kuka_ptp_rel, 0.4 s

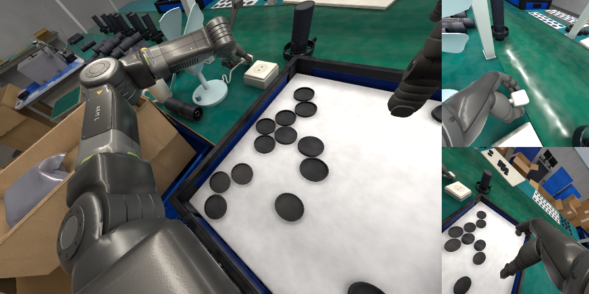R joints 147 9 -67 103 -89 113 -87, 435 39 278, 0 0 -100, 100 0 0, 96, tips 15 -12 123, 21 106 124, 4 106 125, -13 107 122, -28 104 102. L joints -49 115 68 91 54 -63 133, 706 465 37, 60 -23 -77, -18 -97 15, 39, tips 15 -20 124, 25 -74 125, 7 -74 125, -10 -40 63, -21 -40 57. Torso joints 52. Camera 253 61 375, 22 53 -82, 64 -71 -28

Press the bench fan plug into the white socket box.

R: PTP_REL {A1 -0.04, A2 0.06, A3 0.00, A4 0.01, A5 -0.02, A6 -0.02, A7 -0.04}
L: PTP_REL {A1 2.28, A2 8.75, A3 -1.72, A4 -9.88, A5 9.61, A6 -10.94, A7 -11.31}
L: GRIP(45.7)
L: SET_thumb({thumb_x -0.1, thumb_y -0.3, thumb_z -0.1})
L: SET_index({index_x -1.2, index_y 0.8, index_z 0.0})
L: SET_ring({ring_x 0.1, ring_y 0.2, ring_z 2.4})
L: SET_little({little_x -0.3, little_y 0.3, little_z 2.7})
